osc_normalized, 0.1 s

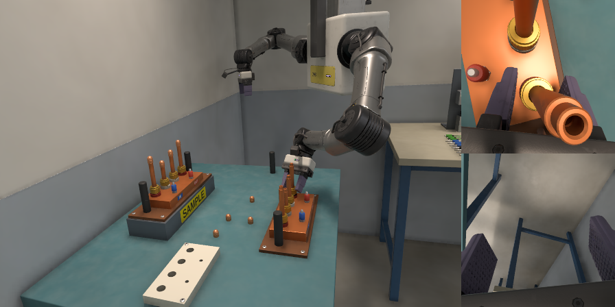R 308 -399 323, 0 0 -100, 0 -100 0, 94. L 321 261 75, 49 41 -77, 65 -76 1, 41. Base. Camera 675 1197 519, -16 -94 -30, -98 19 -8

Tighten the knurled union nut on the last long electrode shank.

[0.000, 0.000, 0.000, 0.000, 0.000, 0.000, -1.00, 0.008, -0.004, 0.000, -0.003, 0.015, 0.271, 0.13, 0.000, 0.000, 0.000]
